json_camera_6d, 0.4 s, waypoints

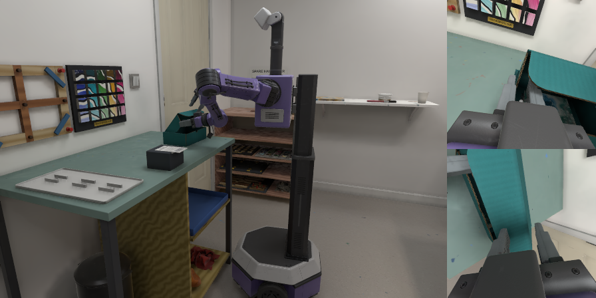R -159 -234 1631, -53 72 44, -74 -65 17, 46. L -213 -135 1533, -91 9 40, 35 -30 89, 22. Base. Camera 383, 0 -97 -26
{"right": {"position": [-0.159, -0.234, 1.631], "rotation": [-0.408, 0.236, -0.882, -0.742, -0.648, 0.170], "gripper": 0.046}, "left": {"position": [-0.213, -0.135, 1.533], "rotation": [-0.200, -0.950, -0.241, 0.355, -0.299, 0.886], "gripper": 0.022}, "base": [0.000, 0.000, 0.000]}

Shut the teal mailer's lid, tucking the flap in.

{"right": {"position": [-0.159, -0.233, 1.632], "rotation": [-0.409, 0.236, -0.882, -0.741, -0.650, 0.169], "gripper": 0.046}, "left": {"position": [-0.223, -0.133, 1.494], "rotation": [-0.444, -0.896, -0.018, 0.416, -0.224, 0.882], "gripper": 0.022}, "base": [0.000, 0.000, 0.000]}
